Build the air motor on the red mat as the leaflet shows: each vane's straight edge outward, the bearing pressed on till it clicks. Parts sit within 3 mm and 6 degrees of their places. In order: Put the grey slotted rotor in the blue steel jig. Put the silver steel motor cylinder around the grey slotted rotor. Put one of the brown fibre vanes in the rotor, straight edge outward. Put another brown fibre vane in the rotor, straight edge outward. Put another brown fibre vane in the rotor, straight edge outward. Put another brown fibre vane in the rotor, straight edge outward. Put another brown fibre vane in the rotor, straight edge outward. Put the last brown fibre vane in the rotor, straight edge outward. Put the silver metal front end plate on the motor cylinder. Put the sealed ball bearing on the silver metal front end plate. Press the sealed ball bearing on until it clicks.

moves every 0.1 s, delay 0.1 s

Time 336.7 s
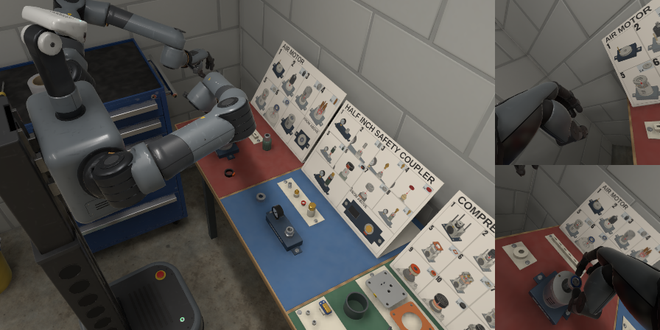C546 R479735524500600500573500568012t517527608i526564609m506545564r486543557e491651431 L458717585519593530451536420026t517474623i525432624m506432624r487459567e360635549

R501502501500500503500
R501503501500500504500
R501505501500500503500
R500505500
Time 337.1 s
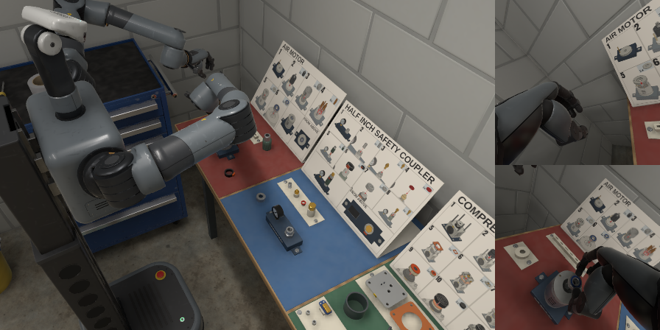C546 R479737525495600500573503568012t517527608i526564609m506545564r486543557e491653430 L458717585519593530451536420026t517474623i525432624m506432624r487459567e360635549

R500504500
hold
hold
hold
R500504499
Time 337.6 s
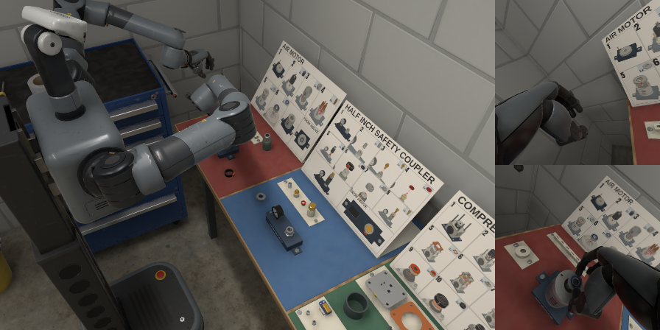C546 R479738525495600500573504568012t517527608i526564609m506545564r486543557e491654431 L458717585519593530451536420026t517474623i525432624m506432624r487459567e360635549

R500507499
R500508500
R500507500
R500504500
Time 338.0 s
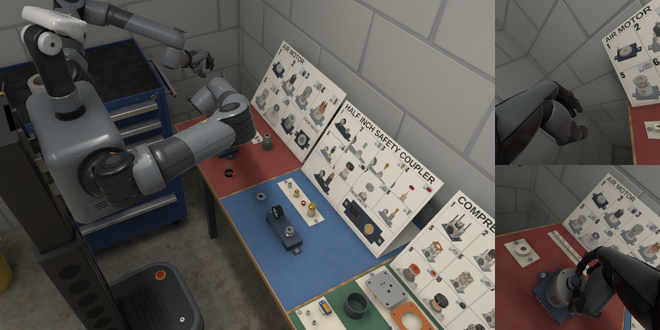C546 R479741525495600500573504568012t517527608i526564609m506545564r486543557e491655431 L458717585519593530451536420026t517474623i525432624m506432624r487459567e360635549

hold
hold
Rt501503499i500495498
Rt500501499i500498499
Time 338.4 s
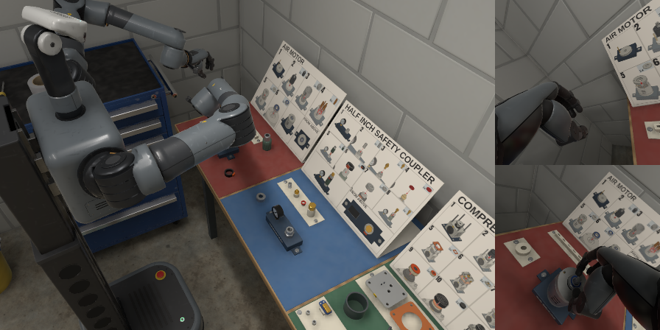C546 R479741525495600500573504568012t517527608i526564609m506545564r486543557e491655431 L458717585519593530451536420026t517474623i525432624m506432624r487459567e360635549

Rt500499500i500501500
Rt500498500i500501500
Rt500498500i500502500
Rt500497500i500502500
